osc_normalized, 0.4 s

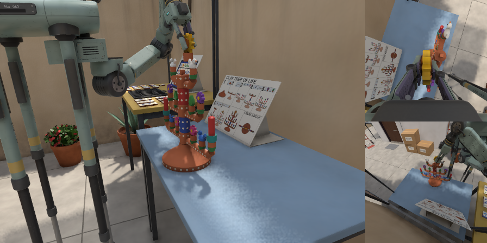R 503 -213 430, 12 -42 -90, -96 -30 1, 19. Base. Camera 184 -1040 408, 31 91 -29, 94 -34 -5

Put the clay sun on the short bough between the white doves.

[-0.235, -0.296, 0.061, -0.007, -0.008, -0.270, 0.84, 0.000, 0.000, 0.000]
